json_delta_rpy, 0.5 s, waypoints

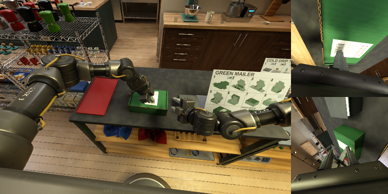R 513 -110 157, 77 39 -51, -56 3 -83, 40. L 578 7 91, 17 -43 -89, 98 -4 21, 0. Base. Camera 127 7 656, 64 6 -77, 10 -100 0

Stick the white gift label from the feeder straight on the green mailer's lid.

{"right": {"position": {"x": 0.3, "y": -0.2, "z": -0.2}, "rotation": {"roll": 0.0, "pitch": 0.1, "yaw": 0.0}}, "left": {"position": {"x": 4.2, "y": 41.4, "z": 49.4}, "rotation": {"roll": -0.1, "pitch": 0.0, "yaw": -0.5}, "grip": 0.36}, "base": {"forward": 0.1, "left": 0.0, "turn_left": 0.0}}
